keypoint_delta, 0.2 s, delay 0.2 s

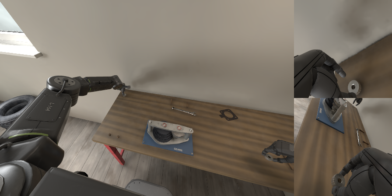R 532 496 122, 1 100 0, -73 0 69, 11, tips 13 24 104, 13 56 105, 5 38 53, -9 36 47, -18 35 43. L -188 567 606, 0 100 0, 4 0 -100, 20, tips 13 -16 105, 13 -61 105, 5 -36 62, -9 -34 55, -18 -33 50. Base. Camera 1425, 0 72 69, 100 0 0

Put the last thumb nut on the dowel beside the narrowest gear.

R427483527495500514503500487t501512497i501488497m500500501r500500500l500500500 L500500500500500505501500496t500499500i500499500m500500500r501500500l500500499 B500500500
